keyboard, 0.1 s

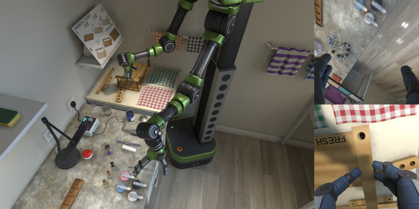R -222 1093 1321, 0 100 0, -28 0 -96, 20, tips 0 -19 145, 12 18 147, -12 19 147. L -27 940 441, -25 88 -41, 93 33 15, 126, tips 0 75 145, 12 -74 147, -12 -74 147. Base. Camera 1219, 0 73 68, 100 0 0

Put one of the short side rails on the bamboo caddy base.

R> f1 x14
